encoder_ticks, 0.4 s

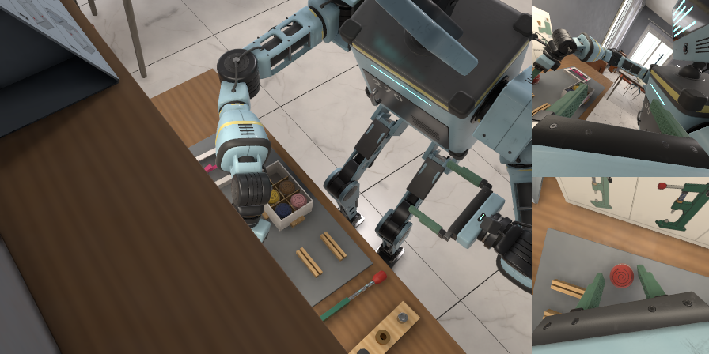R joints 112 13 -88 69 -110 72 38, 661 -36 58, 33 12 -94, 35 -94 0, 58. L joints 47 40 18 128 -50 82 -12, 354 220 310, -1 -100 -7, -94 -2 34, 110. Torso joints 379. Camera 1011 357 1232, -40 -36 -84, -70 71 3
3317,2198,1051,2838,800,2866,2483,58,2580,2501,2248,3503,1477,2977,1909,110,379

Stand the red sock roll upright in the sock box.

3317,2198,1051,2838,800,2866,2482,29,2580,2501,2248,3503,1477,2977,1909,110,379
